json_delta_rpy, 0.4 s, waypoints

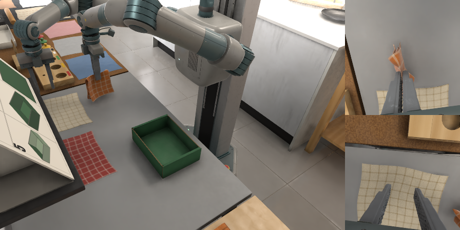R 728 -242 873, -1 1 -100, -100 6 1, 50. L 513 -165 904, 0 0 -100, 0 100 0, 3. Base. Camera 826 875 1549, -45 -63 -64, -83 55 4

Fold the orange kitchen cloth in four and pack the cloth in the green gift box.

{"right": {"position": {"x": -0.2, "y": -0.1, "z": -0.2}}, "left": {"position": {"x": -2.0, "y": 5.6, "z": 36.9}, "rotation": {"roll": 0.1, "pitch": 0.1, "yaw": 0.0}, "grip": 0.00}, "base": {"forward": -0.1, "left": 0.0, "turn_left": 0.0}}
